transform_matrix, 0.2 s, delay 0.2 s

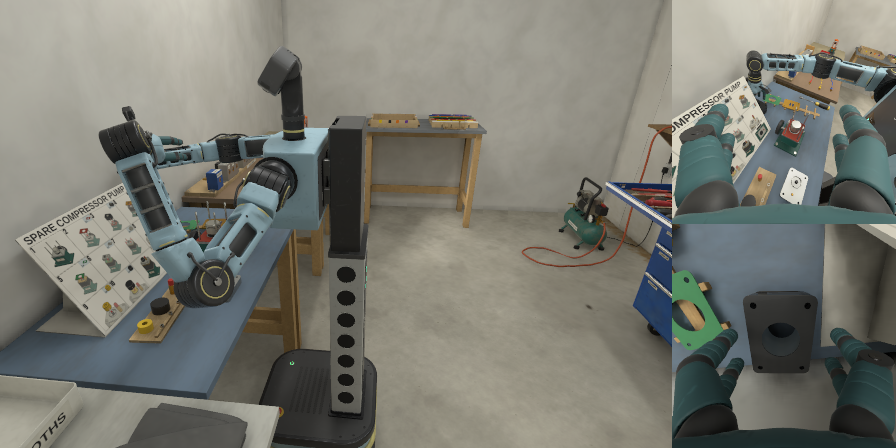R 604 -78 85, 1 0 -100, 10 99 0, 96, tips 18 -56 131, 19 56 131, -19 56 131, -19 -55 131. L 345 241 420, 33 -87 -36, -90 -41 16, 112, tips 19 66 131, 19 -66 131, -19 -66 131, -19 66 131. Base. Camera -204 1111 667, 11 -90 -42, -99 -12 0
right matrix: -0.995 0.103 0.006 0.604 0.103 0.995 -0.001 -0.078 -0.006 0.000 -1.000 0.085; gripper: 0.096; thumb: 0.018 -0.056 0.131; index: 0.019 0.056 0.131; middle: -0.019 0.056 0.131; ring: -0.019 -0.055 0.131
left matrix: 0.290 -0.898 0.331 0.345 -0.269 -0.408 -0.872 0.241 0.919 0.163 -0.360 0.420; gripper: 0.112; thumb: 0.019 0.066 0.131; index: 0.019 -0.066 0.131; middle: -0.019 -0.066 0.131; ring: -0.019 0.066 0.131
base: 0.000 0.000 0.000

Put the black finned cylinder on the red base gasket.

right matrix: -0.995 0.102 0.002 0.603 0.102 0.994 0.024 -0.079 0.001 0.024 -1.000 0.078; middle: -0.019 0.057 0.131; ring: -0.019 -0.055 0.132
left matrix: 0.290 -0.898 0.331 0.345 -0.270 -0.409 -0.872 0.241 0.918 0.164 -0.361 0.420
